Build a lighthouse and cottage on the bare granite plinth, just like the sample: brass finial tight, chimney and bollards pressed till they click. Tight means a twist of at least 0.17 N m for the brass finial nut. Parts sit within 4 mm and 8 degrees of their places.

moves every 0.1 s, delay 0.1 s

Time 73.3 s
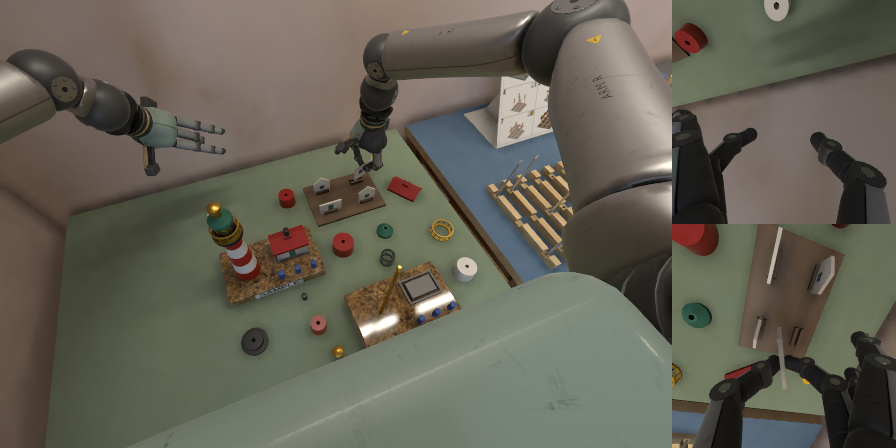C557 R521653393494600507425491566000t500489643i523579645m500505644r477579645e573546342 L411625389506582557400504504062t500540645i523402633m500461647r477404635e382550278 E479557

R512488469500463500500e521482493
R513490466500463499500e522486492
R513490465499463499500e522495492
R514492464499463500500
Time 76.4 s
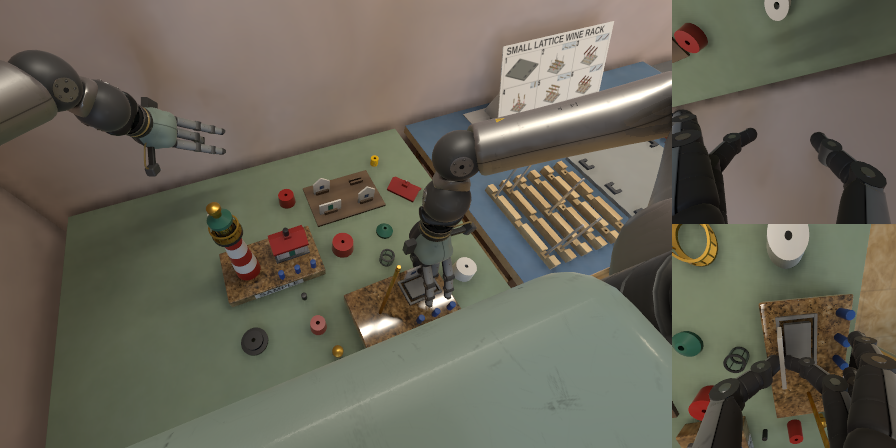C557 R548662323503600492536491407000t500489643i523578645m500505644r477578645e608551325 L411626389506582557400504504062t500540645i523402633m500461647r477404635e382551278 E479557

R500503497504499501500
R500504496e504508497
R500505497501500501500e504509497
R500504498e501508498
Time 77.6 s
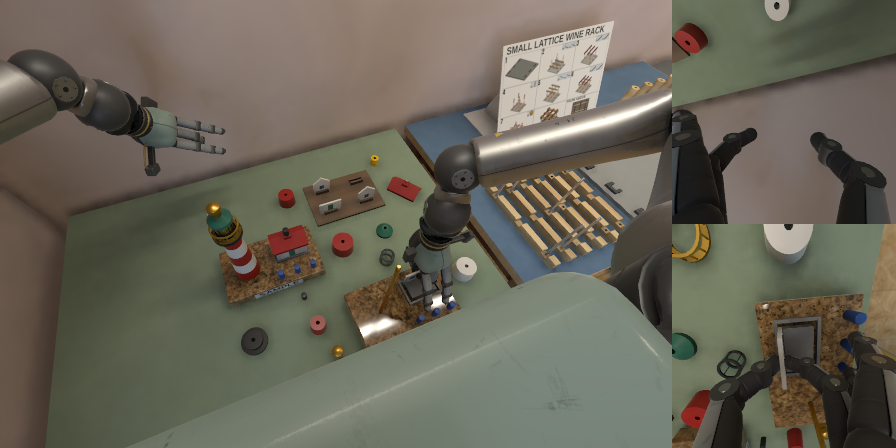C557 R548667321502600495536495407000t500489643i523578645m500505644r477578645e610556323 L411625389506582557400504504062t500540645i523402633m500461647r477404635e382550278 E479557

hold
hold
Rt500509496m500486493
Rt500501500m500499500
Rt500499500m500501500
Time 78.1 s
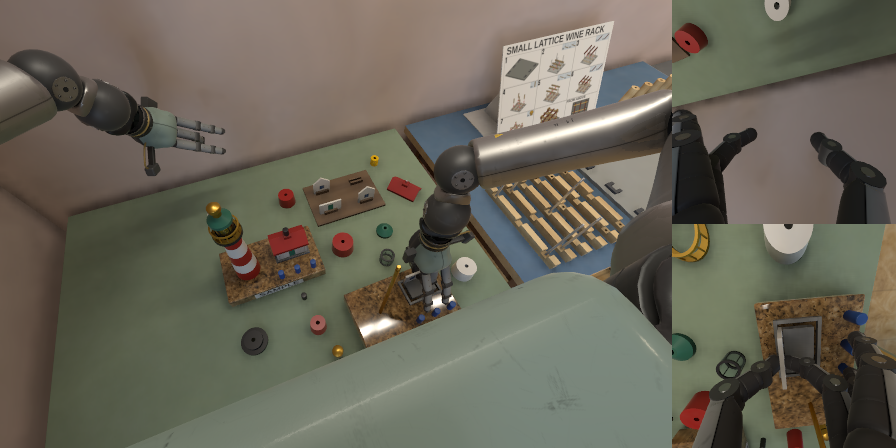C557 R548667321502600495536495407000t500488644i523578645m500506645r477578645e610556323 L411625389506582557400504504062t500540645i523402633m500461647r477404635e382550278 E479557

hold
Rt500499499m500500499
R500498499500499500500t500499499m500500499
R500493499t500496500m500503500
R500487499t500496500m500504500
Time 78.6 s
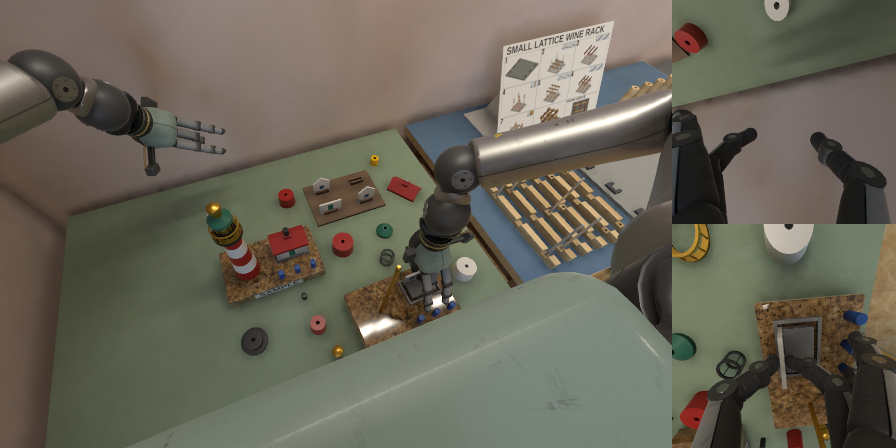C557 R548666321502600495537495407004t500486643i523578645m500508644r477578645e610556323 L411625389506582557400504504062t500540645i523402633m500461647r477404635e382550278 E479557

R499482500501501500500m500503500
R496481502t500498501i500512494m500505501r500512494
R487484511i500514492m500505502r500514492
R477488523499500500500t500499501i500514492r500514492
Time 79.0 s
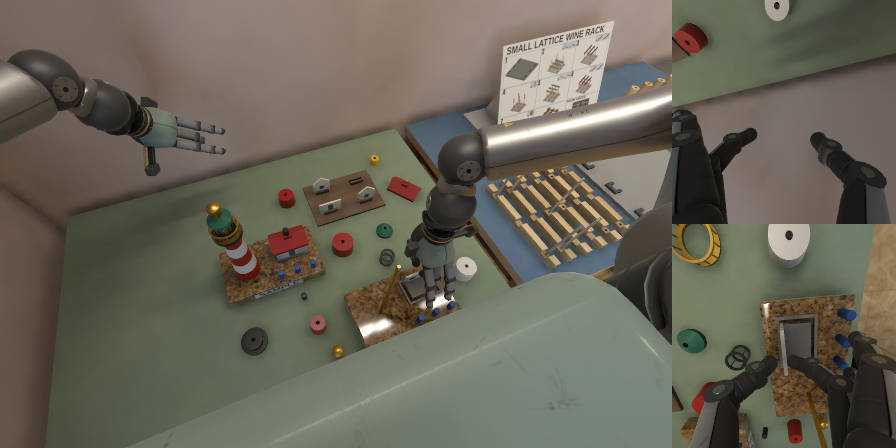C557 R547659323501600496536496407012t500483644i523583643m500512645r477583643e610553323 L411625389506582557400504504062t500540645i523402633m500461647r477404635e382550278 E479557

R467492535i500511492m500503501r500511492e463492527
R460495541499499499500t500499500i500511492r500511491
R456496543i500509493r500509492
R455497543500497500500m500501500
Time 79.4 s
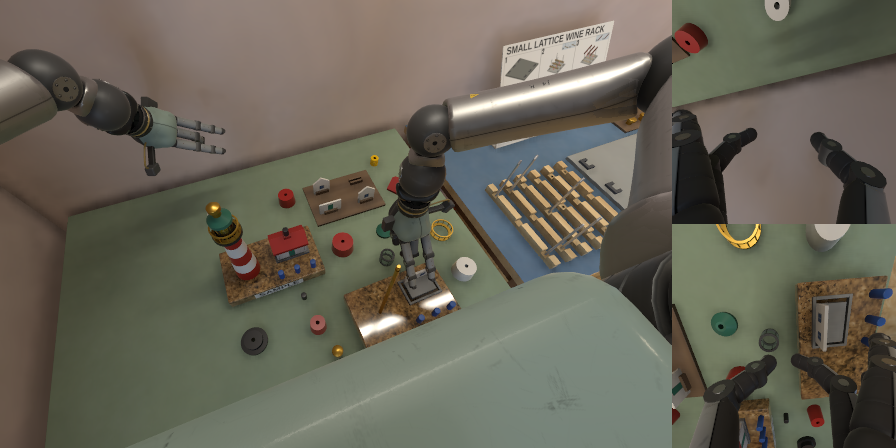C557 R532657339502600495537494407016t500482645i523598633m500516646r477597633e592550335 L411625389506582557400504504062t500540645i523402633m500461647r477404635e382550278 E479557

R455498542500496500500i500503497r500504497
R456499541499497500500r500501499e445498517
R457505543i500501499r500501500
R459511544500502500500i500503497
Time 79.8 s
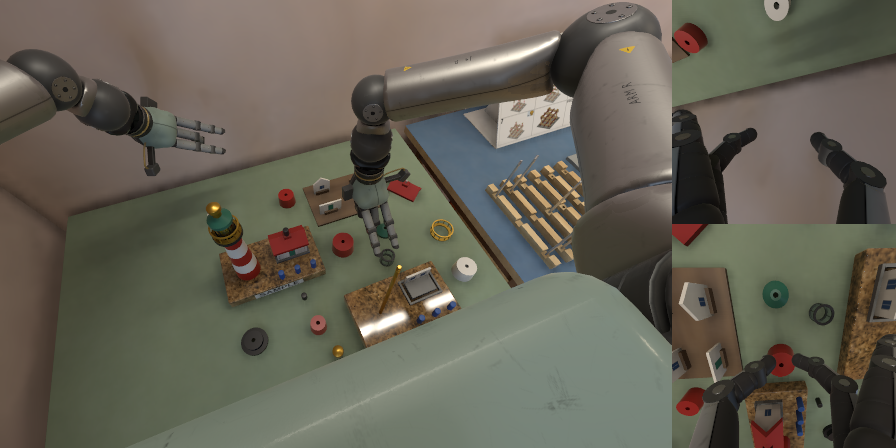C557 R513657358503600493541492409017t500482644i523600632m500517646r477602629e570550342 L411625389506582557400504504062t500540645i523402633m500461647r477404635e382550278 E479557

R465516539500504500500
R472516534501505500500
R481513524501504500500
R489507513501503500500i500502498
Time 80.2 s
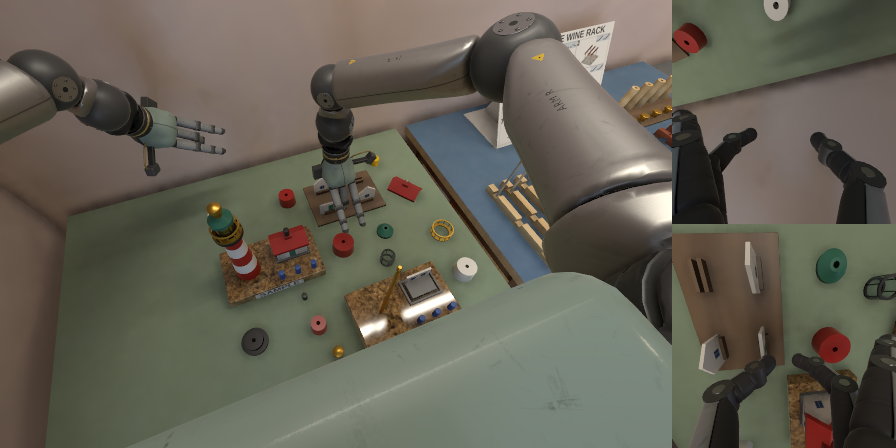C557 R499663374503600492536492407017t500482644i523600631m500517646r477603629e551556343 L412625388506582557400504504062t500540645i523402633m500461647r477404635e383550278 E479557

R496503505
R499501502i500504497
hold
Ri500503497
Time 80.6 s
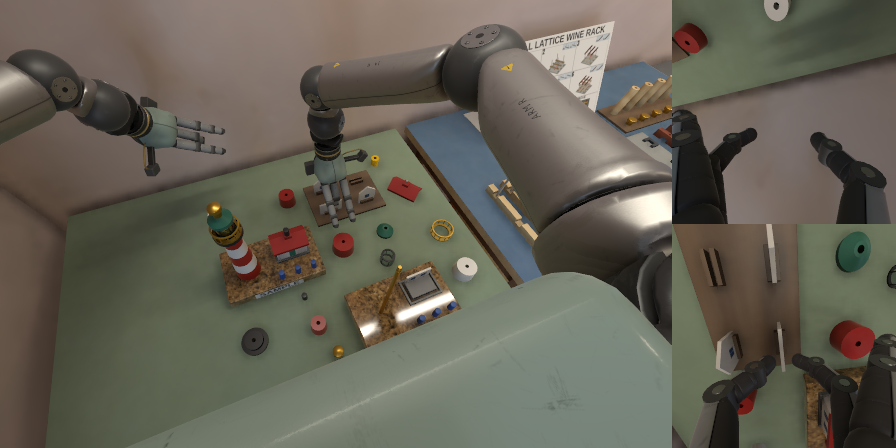C557 R497665378503600493534492406017t500482644i523601631m500517646r477603629e548557344 L412625388506582557400504504062t500540645i523402633m500461647r477404635e382550278 E479557

Ri500501499
hold
Rt500501500m500499500
R501503499m500497499
R501507499t500508497i500496504m500487495r500498502
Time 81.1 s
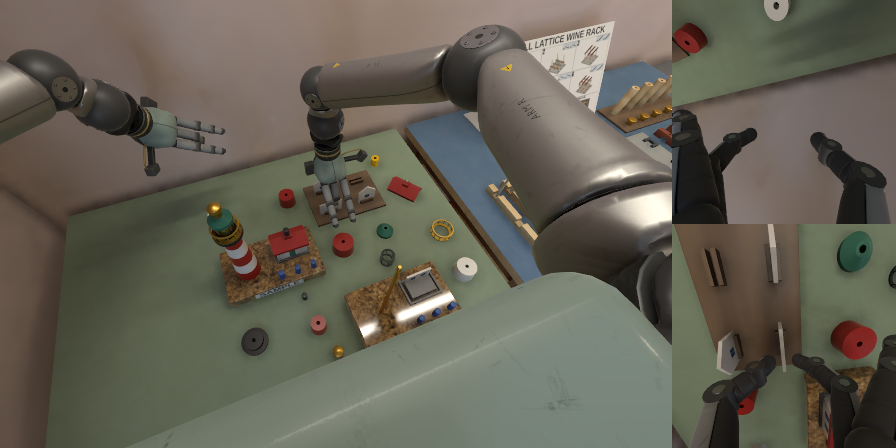C557 R497666378503600493534493406016t500482644i523603629m500516646r477603629e548558343 L412625389506582557400504504062t500540645i523402633m500461647r477404635e383550278 E479557

R501512498t500499500i500499500m500499500r500500499
R501515499t500506498i500497502m500491497r500499501
R501513499t500498502i500502498m500506503r500501499
R501508499t500502500i500501499m500497500r500501499
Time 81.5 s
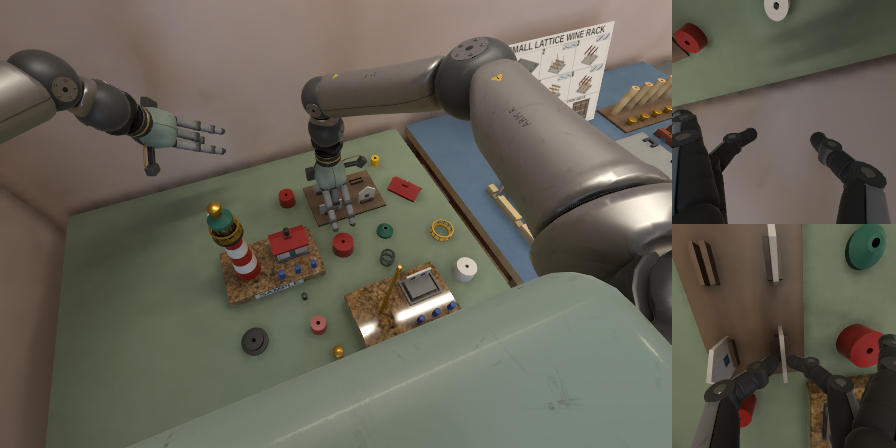C557 R497671378503600493534493406006t500486643i523600631m500509644r477600631e546561343 L412625389506582557400504504062t500540645i523402633m500461647r477404635e383550278 E479557

R501504498t500498502i500502498m500506503r500502498
Rm500504501r500503498
Rt500498501i500501499
hold
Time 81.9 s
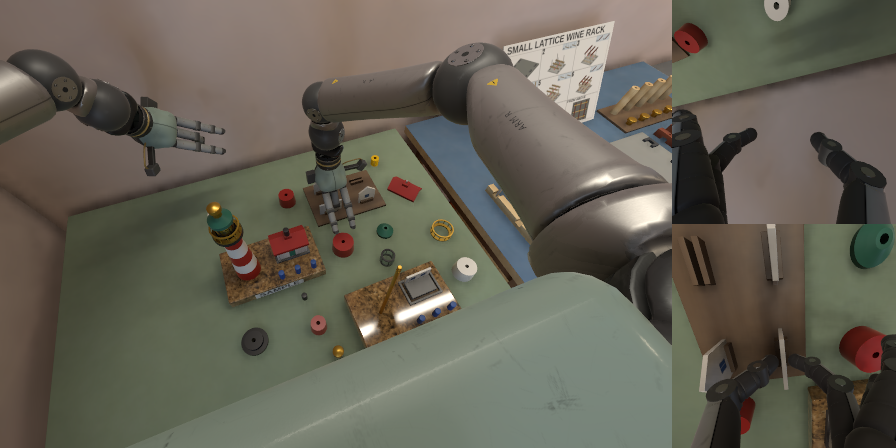C557 R497673377503600493534493406013t500484645i523602629m500514646r477601630e546562343 L412625389506582557400504504062t500540645i523402633m500461647r477404635e383550278 E479557

Rt500502500m500498500r500501499
Rt500505500m500496500
hold
Rt500505500m500496500
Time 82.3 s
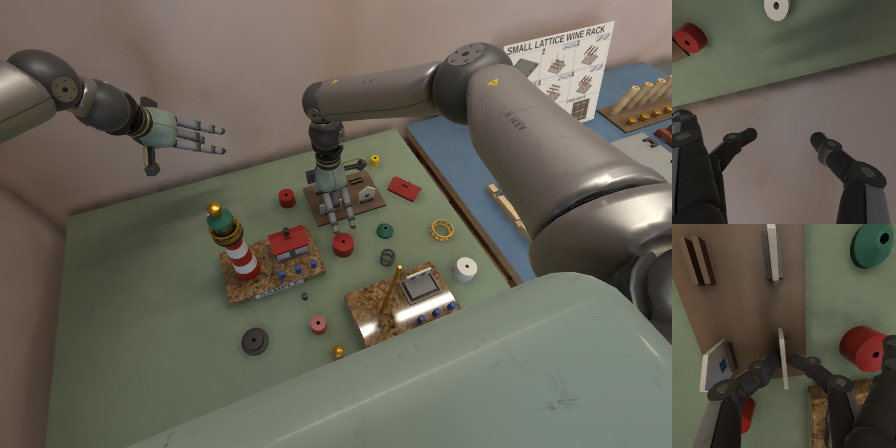C557 R497673377503600493534493406009t500486645i523602629m500512646r477603629e546562343 L412625389506582557400504504062t500540645i523402633m500461647r477404635e383550278 E479557

Rt500505500m500495500
Rt500505500
Rt500501500m500499500
Rt500507496i500499501m500489494r500498502
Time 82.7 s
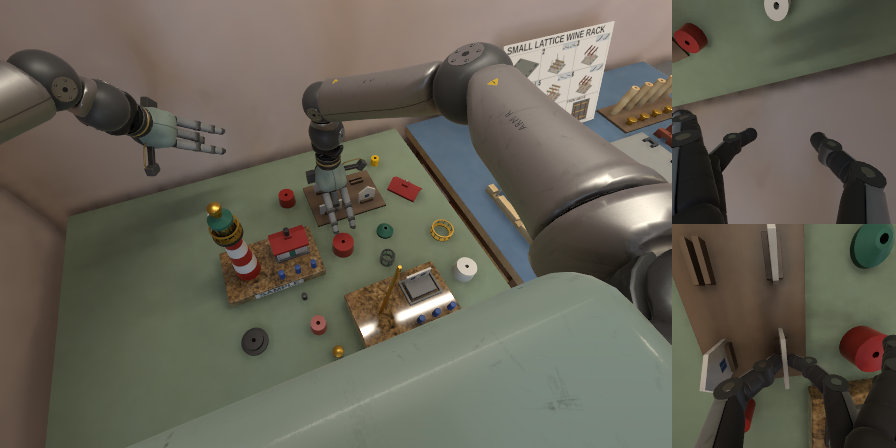C557 R497673377503600493534493406002t500490646i523602629m500510647r477602629e546562343 L412625389506582557400504504062t500540645i523402633m500461647r477404635e383550278 E479557

Rt500515492i500497503m500477487r500494505
Rt500520488i500495505m500470481
R500498499t500519489i500494505m500472483r500494505
R500492499t500519490i500494505m500472483r500494505
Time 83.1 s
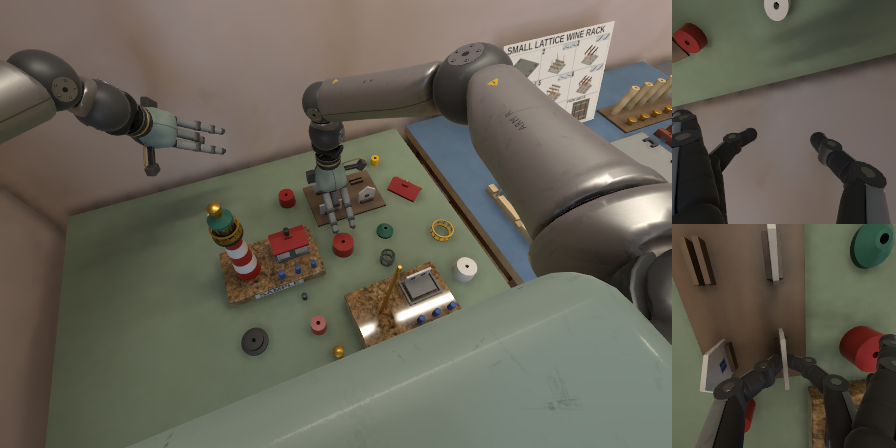C557 R497673377503600493534493406000t500492644i523599632m500508645r477597634e546562343 L412625389506582557400504504062t500540645i523402633m500461647r477404635e383550278 E479557

R501485498i500494505r500494505
R502481497i500493505r500493505
R505479494
R514479484i500494504
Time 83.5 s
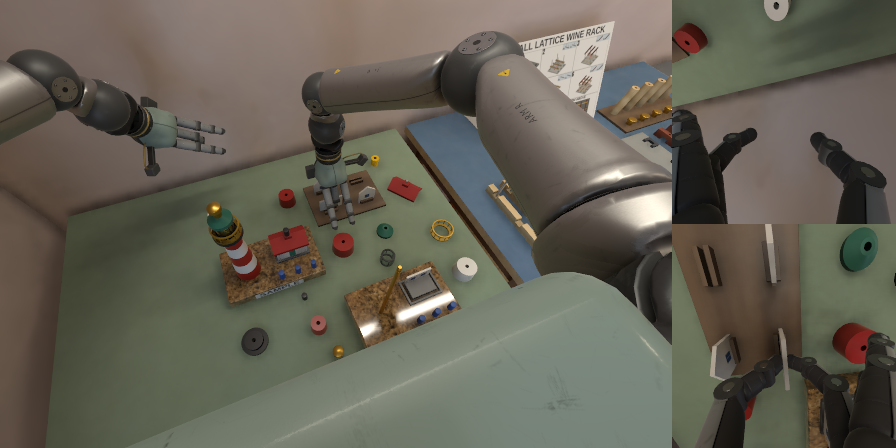C557 R498665376503600493534493406000t500492644i523591638m500508645r477590639e550557343 L412625388506582557400504504062t500540645i523402633m500461647r477404635e383550278 E479557

R525481472i500493504r500497502
R534483461i500493504r500497502e547485497
R539484454
R541484450500499500500i500495502
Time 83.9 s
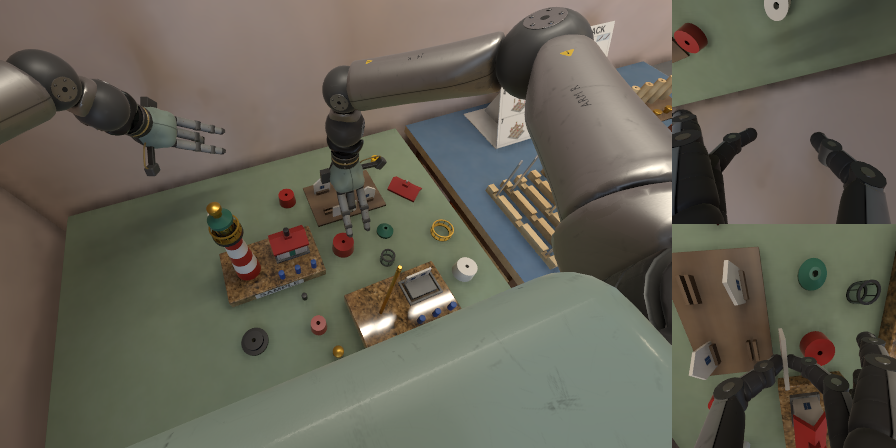C557 R511658361503600494534493406000t500492644i523584642m500508645r477587641e570551342 L412625388506582557400504504062t500540645i523402633m500461647r477404635e382550278 E479557

R540484450
R540485449i500496502
R539486450
R541489449499499500500
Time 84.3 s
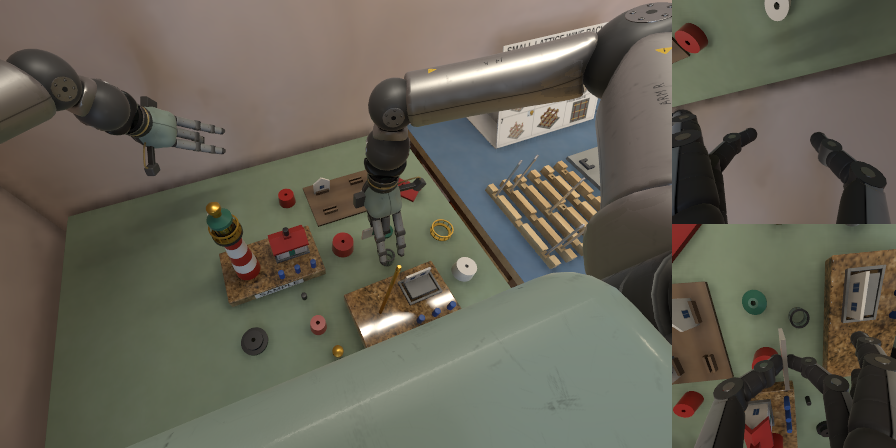C557 R526652342502600494535493406000t500492644i523580644m500508645r477586642e587549337 L411625389506582557400504504062t500540645i523402633m500461647r477404635e382550278 E479557

R542494449e541498476 Le501501502
R542501450
R540507453
R535515461499499499500
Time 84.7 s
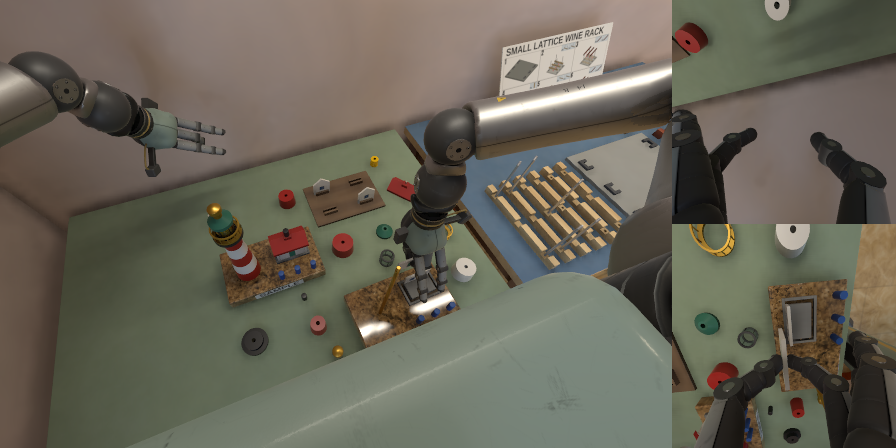C557 R546652318502600493535493407000t500492644i523579645m500508645r477586642e611551322 L411626389506582557400504504062t500540645i523402633m500461647r477404635e382551278 E479557

R525521473
R513521485
R504517494
R499509499
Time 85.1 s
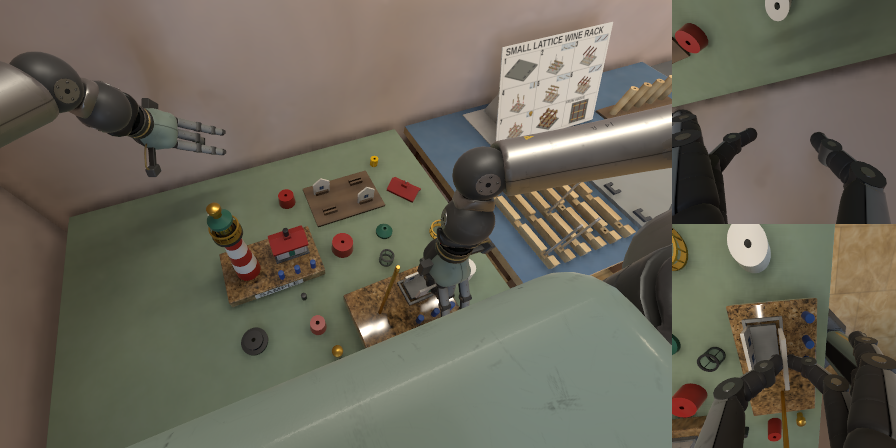C557 R552661311503600493536492407000t500492644i523579645m500508645r477586642e616556317 L411626389506582557400504504062t500540645i523402633m500461647r477404635e382551279 E479557

R499503499
hold
hold
hold
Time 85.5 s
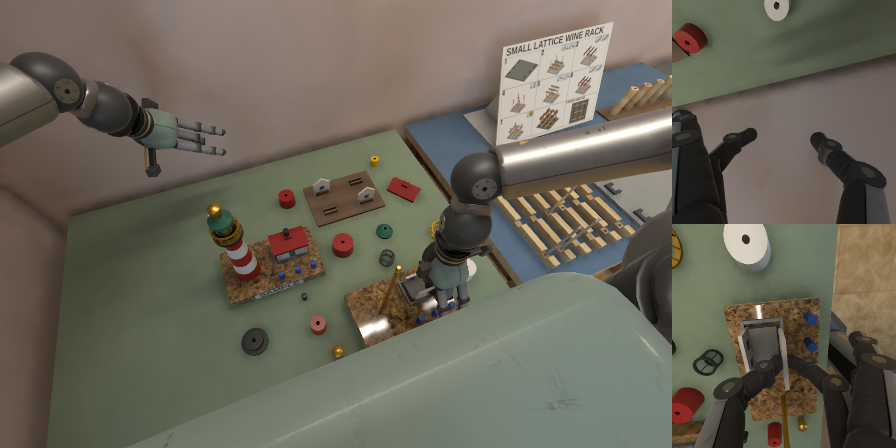C557 R553662311503600493536492407000t500492644i523579645m500508645r477586642e616556318 L411626389506582557400504504062t500540645i523402633m500461647r477404635e382551278 E479557

hold
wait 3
R500500499
R499502500499500499500
R498504500497500497500
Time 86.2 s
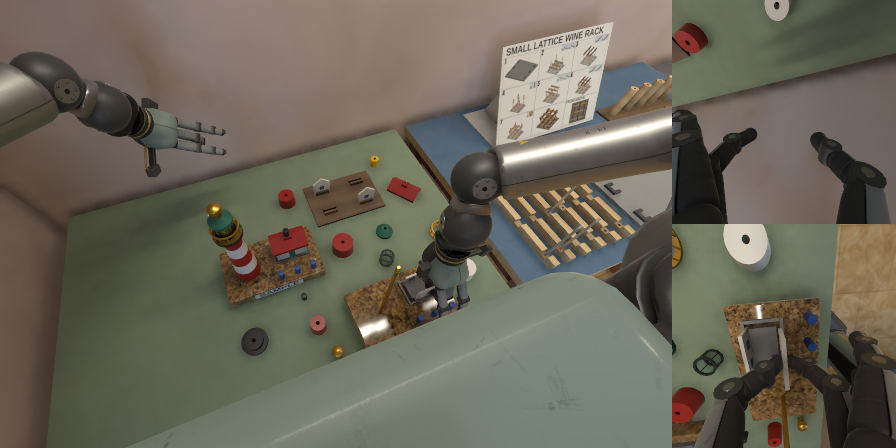C557 R553662311503600492536492407000t500492644i523579645m500508645r477586642e615556318 L411626389506582557400504504062t500540645i523402633m500461647r477404635e382551278 E479557

R498505500
R499505500499500499500
R500504500
R500501500
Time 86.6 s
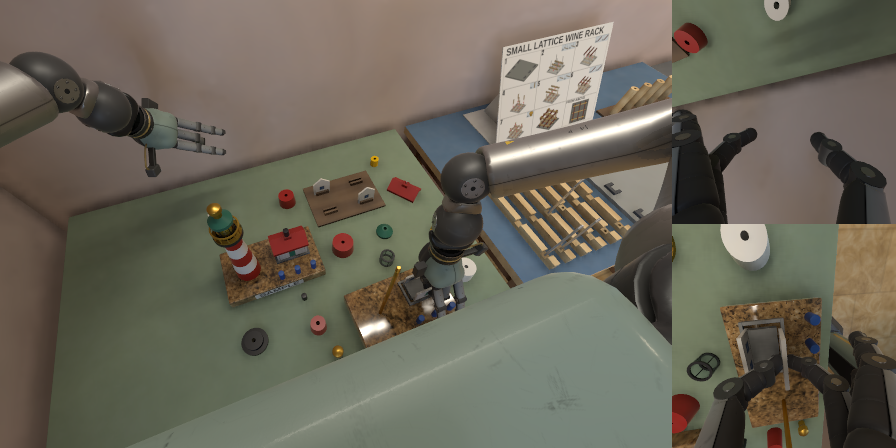C557 R552665311506599489536488407000t500492644i523579645m500508645r477586642e612557321 L411626389506582557400504504062t500540645i523402633m500461647r477404635e383551278 E479557

R499501500
R499503500
R499504500
R500505499
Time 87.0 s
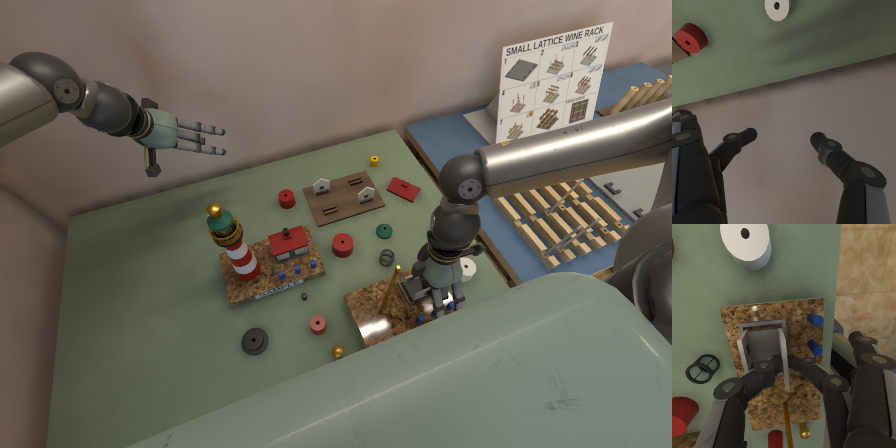C557 R552666312505599490536488407000t500492644i523579645m500508645r477586642e612558321 L411626389506582557400504504062t500540645i523402633m500461647r477404635e382551278 E479557

R500505498
hold
hold
hold
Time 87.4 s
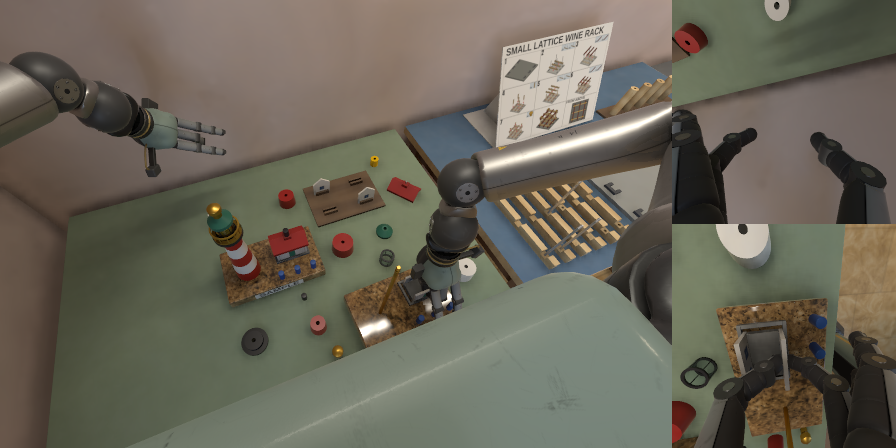C557 R552668312506599490536488407000t500492644i523579645m500508645r477586642e611559321 L411626389506582557400504504062t500540645i523402633m500461647r477404635e382551278 E479557

Rt500510495i500499500m500483492
Rt500501500i500499500m500498500
Rt500499500i500501500m500501500
Ri500501500
R500500499t500499499m500500499
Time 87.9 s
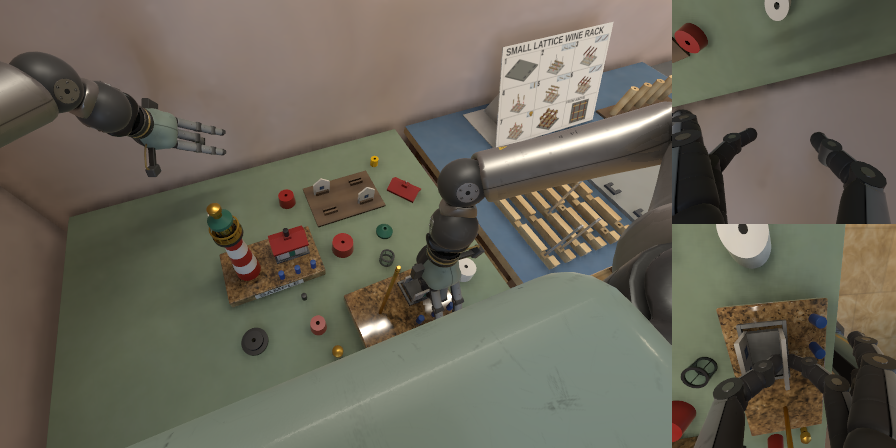C557 R552668312505599490536488407001t500491645i523578645m500510646r477586642e611558321 L411626389506582557400504504062t500540645i523402633m500461647r477404635e382551278 E479557

R500499499m500500499
R500493499t500496500m500504500
R500487499t500491500i500511494m500507500r500508495
R499482500i500517489m500507501r500512491e500490501
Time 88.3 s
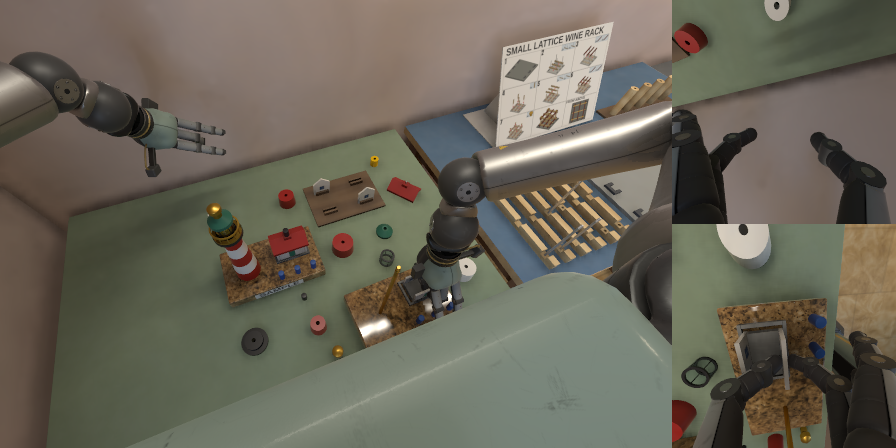C557 R552666312505599490536488407006t500488644i523579645m500512646r477586642e612557321 L411626389506582557400504504062t500540645i523402633m500461647r477404635e382551278 E479557

R497480503t500494501i500517489m500504501r500512491
R490481514i500514490r500510492
R480484526i500509493r500507494
R471488538500500500500
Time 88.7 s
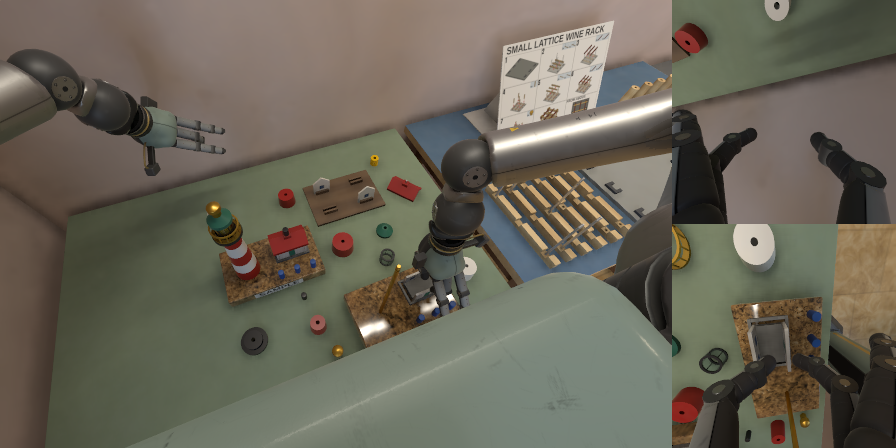C557 R549657316505599490536489407019t500481645i523599633m500517647r477599632e609552324 L411625389506582557400504504062t500540645i523402633m500461647r477404635e382551279 E479557

R465490546501501500500i500502498
R463491549i500503497e461491526
R463492549501500501500e461490523
R464493549
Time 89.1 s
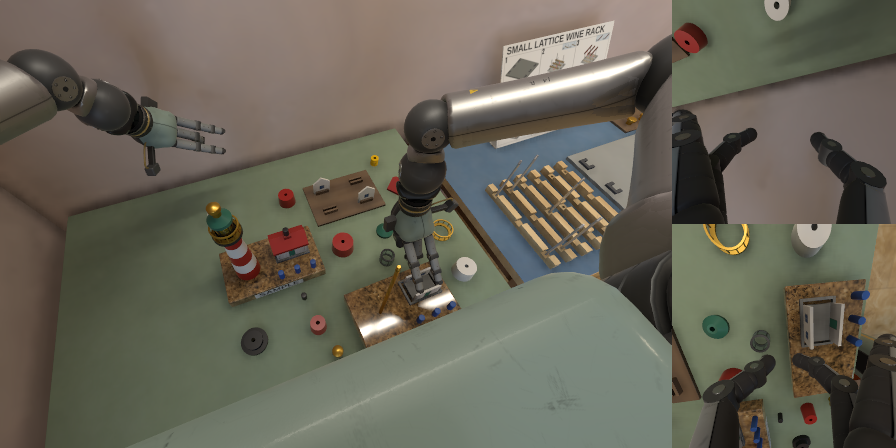C557 R537654334505599490535489407019t500481645i523599632m500517647r477602629e598550332 L411625389506582557400504504062t500540645i523402633m500461647r477404635e382551278 E479557

R463494550501501501500
R463495549
R463496549
R463498549
